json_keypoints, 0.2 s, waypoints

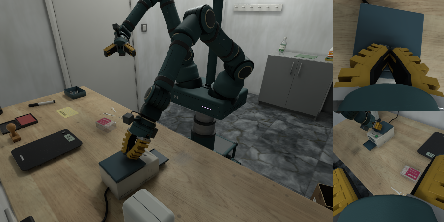R 479 -218 315, 63 68 -36, 73 -68 0, 87. L 735 166 100, 62 -4 -78, -6 -100 0, 0. Camera 1019 594 511, -64 -61 -46, -69 73 0
{"right": {"points": [402.6, -299.8, 358.2, 439.4, -181.4, 314.7, 518.0, -254.0, 315.2]}, "left": {"points": [660.8, 170.1, 194.0, 734.8, 155.8, 100.1, 735.9, 175.7, 100.1]}}

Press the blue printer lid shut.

{"right": {"points": [403.2, -299.4, 357.9, 440.0, -181.0, 314.4, 518.6, -253.6, 314.8]}, "left": {"points": [659.5, 170.8, 181.4, 732.9, 156.3, 87.1, 734.1, 176.6, 87.1]}}
